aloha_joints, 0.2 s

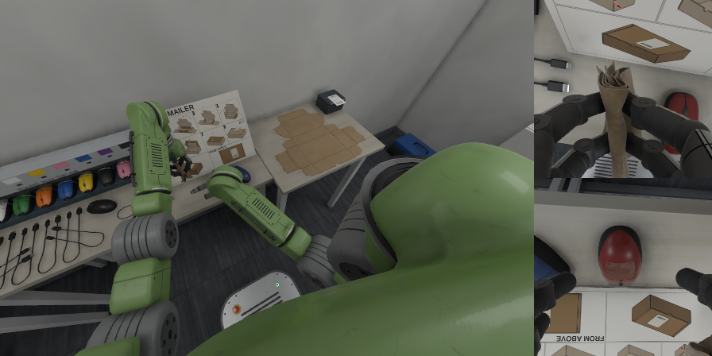R joints -25 -43 84 67 14 -88 -45, 522 -46 874, 59 7 -81, -10 99 1, 76, tips 18 -43 146, 18 49 147, -18 95 135, -18 -71 147. L joints -15 23 58 31 128 134 -118, 623 57 923, 11 2 -99, 14 -99 0, 1, tips 19 1 147, 18 -16 146, -18 -12 147, -18 6 147. Torso joints 654. Base. Camera 95 -40 1488, 50 -25 -83, -46 -89 0
[-0.264, 0.396, 1.018, 0.538, 2.228, 2.345, -2.052, 0.01, 0.019, 0.001, 0.147, 0.018, -0.016, 0.146, -0.018, -0.012, 0.147, -0.018, 0.006, 0.147, -0.445, -0.745, 1.466, 1.177, 0.247, -1.544, -0.782, 0.61, 0.018, -0.043, 0.146, 0.018, 0.049, 0.147, -0.018, 0.095, 0.135, -0.018, -0.071, 0.147, 0.654, 0.000, 0.000, 0.000]

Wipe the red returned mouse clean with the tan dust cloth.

[-0.256, 0.398, 1.012, 0.538, 2.236, 2.341, -2.055, 0.00, 0.018, -0.022, 0.133, 0.018, 0.017, 0.129, -0.018, 0.021, 0.128, -0.018, -0.027, 0.126, -0.452, -0.730, 1.466, 1.160, 0.244, -1.553, -0.774, 0.61, 0.018, -0.043, 0.146, 0.018, 0.049, 0.147, -0.018, 0.094, 0.135, -0.018, -0.071, 0.147, 0.654, -0.004, -0.016, 0.000]
